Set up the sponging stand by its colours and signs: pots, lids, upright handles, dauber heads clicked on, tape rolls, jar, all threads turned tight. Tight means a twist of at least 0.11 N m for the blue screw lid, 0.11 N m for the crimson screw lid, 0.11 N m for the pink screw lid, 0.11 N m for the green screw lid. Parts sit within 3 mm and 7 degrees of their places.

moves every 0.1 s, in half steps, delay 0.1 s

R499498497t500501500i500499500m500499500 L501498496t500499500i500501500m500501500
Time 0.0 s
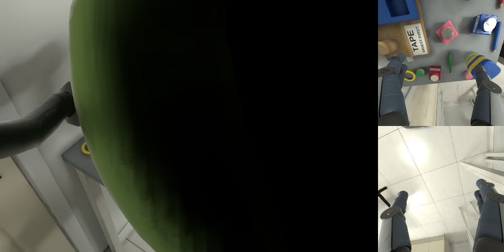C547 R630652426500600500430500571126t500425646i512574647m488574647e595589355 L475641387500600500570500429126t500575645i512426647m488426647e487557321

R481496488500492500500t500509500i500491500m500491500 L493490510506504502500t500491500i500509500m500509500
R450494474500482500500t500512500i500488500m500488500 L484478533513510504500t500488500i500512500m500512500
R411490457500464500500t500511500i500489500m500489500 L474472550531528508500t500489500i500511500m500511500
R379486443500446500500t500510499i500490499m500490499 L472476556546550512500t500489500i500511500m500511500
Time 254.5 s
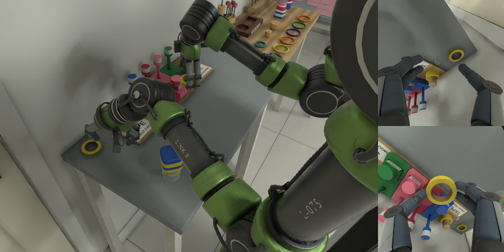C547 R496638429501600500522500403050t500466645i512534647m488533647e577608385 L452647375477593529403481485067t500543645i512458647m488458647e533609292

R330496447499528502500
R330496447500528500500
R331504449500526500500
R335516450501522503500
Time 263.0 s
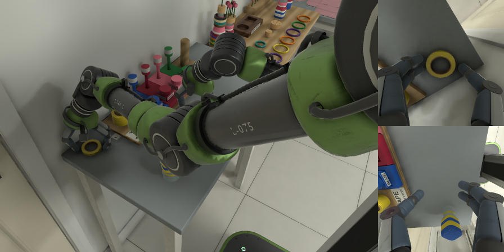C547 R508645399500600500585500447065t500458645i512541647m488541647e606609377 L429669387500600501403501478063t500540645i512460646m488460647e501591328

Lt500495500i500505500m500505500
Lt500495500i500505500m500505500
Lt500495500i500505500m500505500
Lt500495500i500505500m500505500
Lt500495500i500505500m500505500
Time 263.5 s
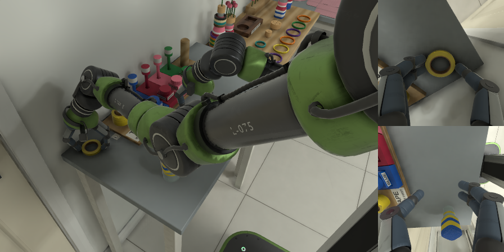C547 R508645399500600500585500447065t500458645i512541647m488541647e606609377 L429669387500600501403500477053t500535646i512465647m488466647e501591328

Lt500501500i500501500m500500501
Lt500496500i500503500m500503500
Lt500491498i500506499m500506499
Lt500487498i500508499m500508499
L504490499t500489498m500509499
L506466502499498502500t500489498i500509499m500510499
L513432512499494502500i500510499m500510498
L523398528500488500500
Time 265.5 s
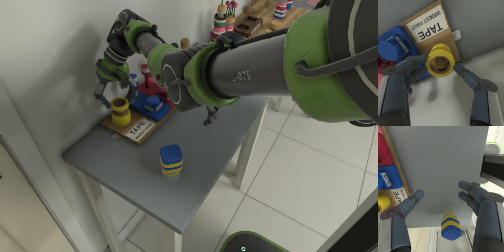C547 R508645399500600500585500447065t500458645i512541647m488541647e606609377 L449649415500600500412500453050t500533645i512465647m488466647e504575349

L501500498
L501508498
L499518497501500503500
L499526497
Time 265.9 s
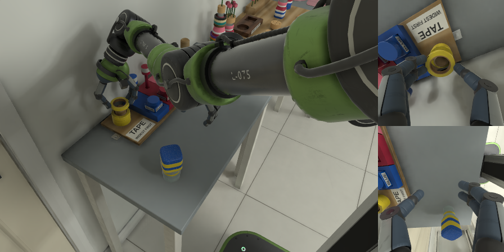C547 R508645399500600500585500447065t500458645i512541647m488541647e606609377 L448651415499600500412499453050t500533645i512465647m488466647e504575349

L499530497
L501528498
L503524497
L503516497
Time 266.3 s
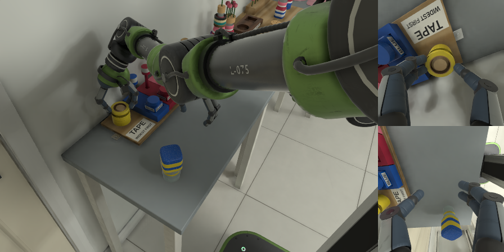C547 R508645399500600500585500447065t500458645i512541647m488541647e606609377 L448656415499600500412499453050t500533645i512465647m488466647e503572351

hold
hold
hold
hold
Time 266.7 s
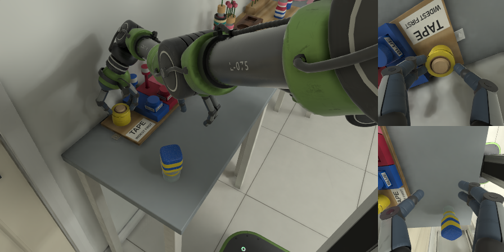C547 R508645399500600500585500447065t500458645i512541647m488541647e606609377 L448657416499600500412499453052t500534646i512465647m488465647e503571352

Lt500492499i500507499m500507499
Lt500497500i500502500m500502500
Lt500501500i500499500m500499500
Lt500502500i500498500m500498500
Lt500503500i500497500m500497500
Lt500504500i500496500m500496500
Lt500507500i500494500m500494500
Li500496500
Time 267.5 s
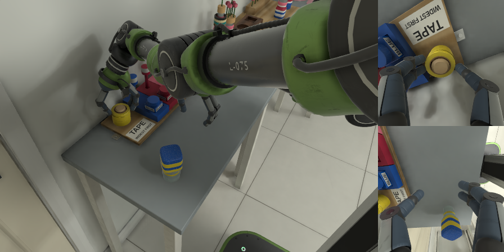C547 R508645399500600500585500447065t500458645i512541647m488541647e606609377 L448657415499600500412499453059t500538646i512461647m488462647e503571352

hold
hold
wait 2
L502494494
L500472487
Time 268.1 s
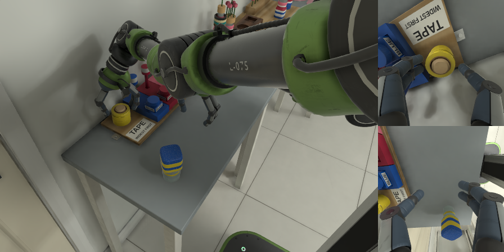C547 R508645399500600500585500447065t500458645i512541647m488541647e606609377 L448657416499600500412499453067t500543646i512459647m488459647e503571352

L499452470
L499442435500496500500
L500448399500494500500
L500452368501492498500
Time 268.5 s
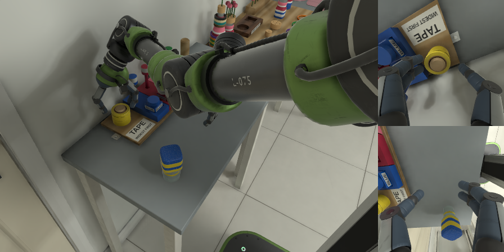C547 R508645399500600500585500447065t500458645i512541647m488541647e606609377 L448650410498600500412499452067t500543646i512459647m488459647e507584341

L498454344501488498500
L496454331501486498500
L497454323498484499500
L497454321498484499500
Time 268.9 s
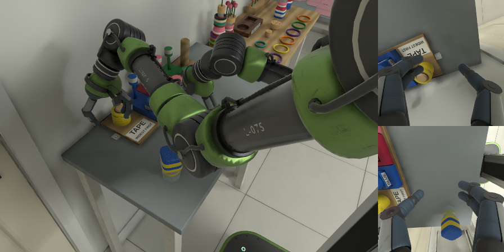C547 R508645399500600500585500447065t500458645i512541647m488541647e606609377 L447643386499600501416500446067t500543646i512459647m488459647e512598321

L497454321498484499500
R494492486500506500500 L497454323498484499500
R484480464500518500500 L497454323498484499500
R470470430500538500500 L497456323498484499500
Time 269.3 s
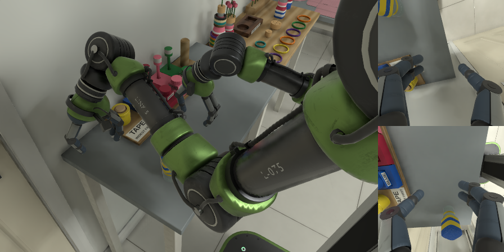C547 R507644397500600500583500444065t500458645i512541647m488541647e605610377 L447634354499600501421500438067t500543646i512459647m488459647e518605305

R455468398500564500500 L496456325498486499500
R443474375500582500500 L496458337498488499500
R436482363500592500500 L498464361498490499500
R440490370500586500500 L498474399
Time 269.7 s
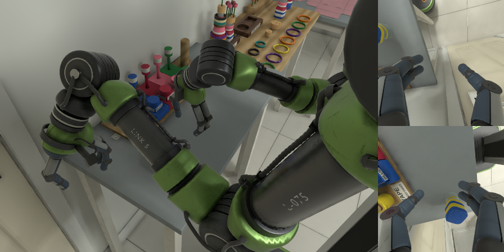C547 R500641382501600500560500420065t500458645i512541647m488541647e589610377 L446628330499600501425501433067t500543646i512459647m488459647e524608294

R449494390499566502500 L501486442
R466496422499544502500
R482496457
R495498482
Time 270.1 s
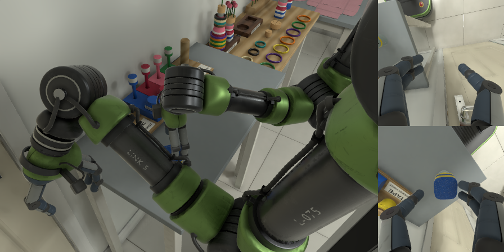C547 R492640365500600500528500404065t500458645i512541647m488541647e576607372 L445626320500600501427500432067t500543646i512459647m488459647e525609292

hold
R503498499500500500500
hold
hold
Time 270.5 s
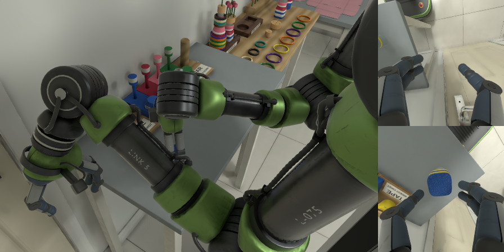C547 R491640364500600500526500403065t500458645i512541647m488541647e575607372 L446626320500600500427500432067t500543646i512459647m488459647e525609292

hold
hold
hold
R504498501 L501496503
hold
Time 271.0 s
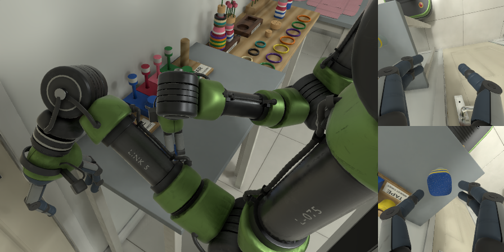C547 R491639364500600500526500403065t500458645i512541647m488541647e575607372 L446626320500600500427500432067t500543646i512459647m488459647e525609292

R504500501
hold
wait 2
R503512503
R503526505500498500500
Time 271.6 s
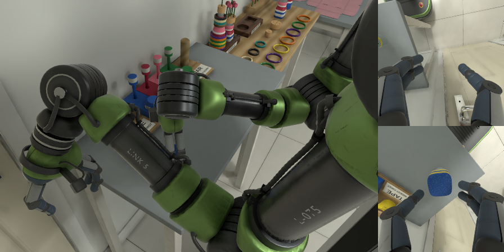C547 R491640364500600500526500403065t500458645i512541647m488541647e575607372 L445625320500600500427500432067t500543646i512459647m488459647e525609292

R503536503
R501538503
R502534501
R502528501
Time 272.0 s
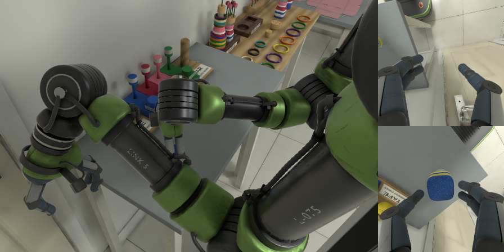C547 R491646364500600500527500404065t500458645i512541647m488541647e577608372 L445625320500600500427500432067t500543646i512459647m488459647e525609292

R504518501
hold
hold
R503500499
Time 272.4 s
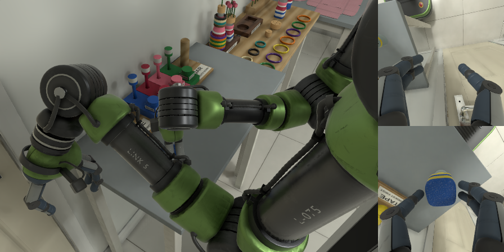C547 R491648364500600500527500404065t500458645i512541647m488541647e577608373 L445625320500600500427500432067t500543646i512459647m488459647e525609292

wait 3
Rt500504500i500496500m500496500
Rt500505500i500495500m500495500
Rt500505500i500495500m500495500
Rt500505500i500495500m500495500
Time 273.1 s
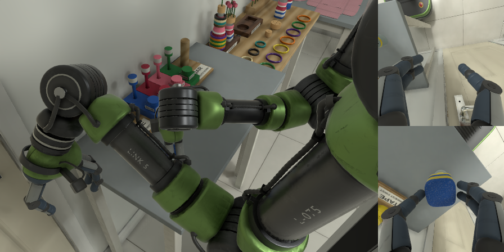C547 R491648364500600500527500404054t500464645i512535647m488535647e577608372 L445625320500600500427500432067t500543646i512459647m488459647e525609292

Rt500505500i500495500m500495500
Rt500505500i500495500m500495500
Rt500499500i500499500m500495500
Rt500506499i500495499m500496499
Rt500513497i500491498m500492498
Rt500519495i500487497m500488497
R501494503t500517496
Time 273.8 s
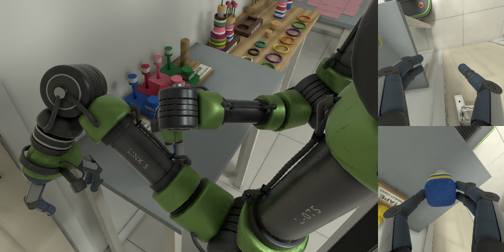C547 R491648364500600500527500404049t500467645i512533647m488533647e577608372 L445625320500600500427500432067t500543646i512459647m488459647e525609292

R502470513t500517496i500486497m500487497
R503442530
R506412563
R509394593
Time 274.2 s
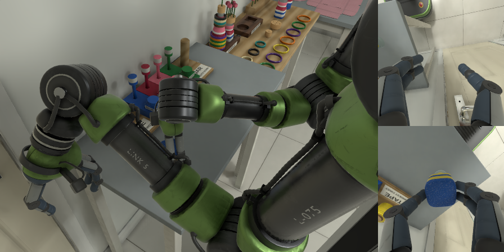C547 R492639370500600500527500404049t500467645i512533647m488533647e577608373 L445625320500600501427500432067t500543646i512459647m488459647e525609292

R511384619
R511382631
R511386638
R511394644
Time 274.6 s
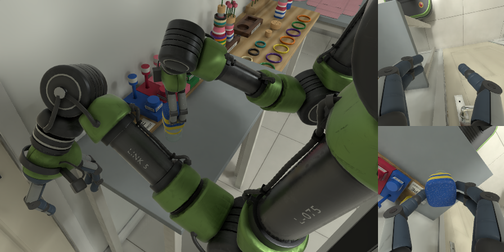C547 R493623389500600500527500404049t500467645i512533647m488533647e573607377 L445625320500600500427500432067t500543646i512459647m488459647e525609292

R513412653502504501500
R514432662502508501500
R514454670502520501500
R514474674503532499500
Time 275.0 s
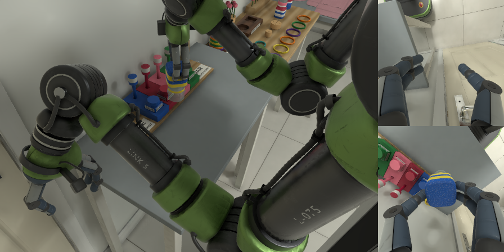C547 R494610418500600499520500402049t500467645i512533647m488533647e567605384 L445625320500600501427500432067t500543646i512459647m488459647e525609292

R514488676501542498500
R513494678502550501500
R513498678502556501500
R513502678502558501500
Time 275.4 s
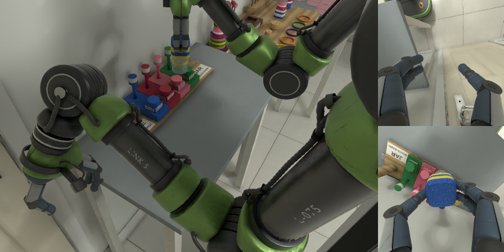C547 R496609443500600499497499400049t500467645i512533647m488533647e560601395 L445625320500600500427500432067t500543646i512459647m488459647e525609292

R513508678502560501500
R514514676502558501500
R514518676502554501500
R514518670502550501500
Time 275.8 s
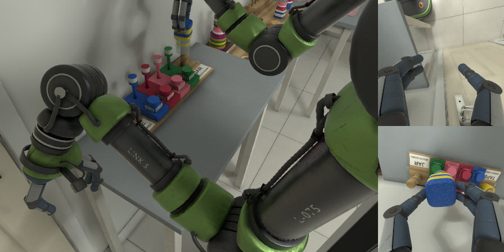C547 R498611476500600499462499408049t500467645i512533647m488533647e554594410 L445625320500600500427500432067t500543646i512459647m488459647e525609292

R512516650502540501500
R510514623502528501500 L503500499
R505508577502516501500
hold
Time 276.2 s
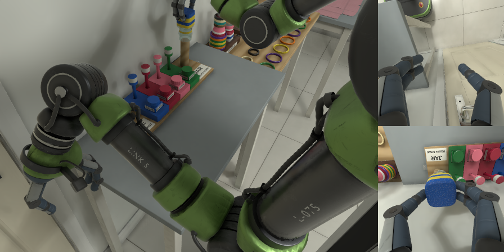C547 R499614495500600499448499415049t500467645i512533647m488533647e550585423 L446626321500600500427500432067t500543646i512459647m488459647e525609292

hold
hold
hold
hold
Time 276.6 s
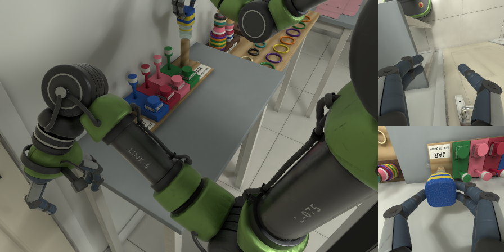C547 R499614496500600500447500415049t500467645i512533647m488533647e549584424 L446626320500600500427500432067t500543646i512459647m488459647e525609292

hold
hold
R501498496
R499498496
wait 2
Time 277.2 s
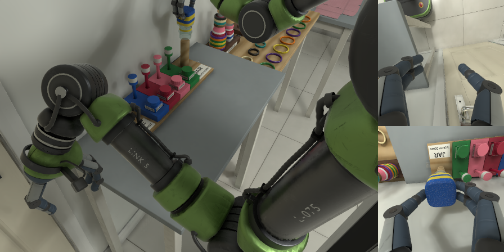C547 R499614496500600500447500415049t500467645i512533647m488533647e549584424 L446626321500600500427500432067t500543646i512459647m488459647e525609292

hold
R503506499
R504518499
R505538497
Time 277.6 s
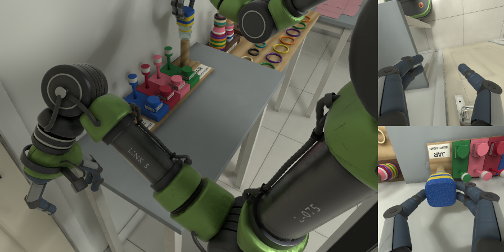C547 R499616496500600500447500415049t500467645i512533647m488533647e549584423 L446626320500600500427500432067t500543646i512459647m488459647e525609292

R503554497500502500500
R501564498
R501568498
R501568498
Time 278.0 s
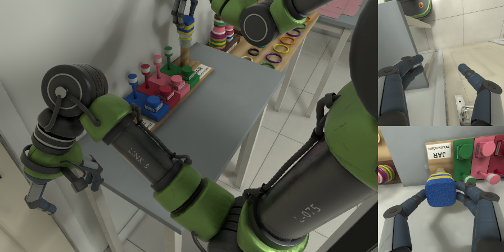C547 R499625496500600500447500415049t500467645i512533647m488533647e551586422 L446626320500600500427500432067t500543646i512459647m488459647e525609292

R503568497
R503568497
R503566499
R503554499
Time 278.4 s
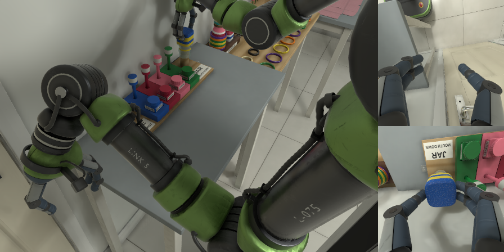C547 R499637496500600500447500415049t500467645i512533647m488533647e552587421 L446626320500600500427500432067t500543646i512459647m488459647e525609292

R503538499
R501520498
hold
hold
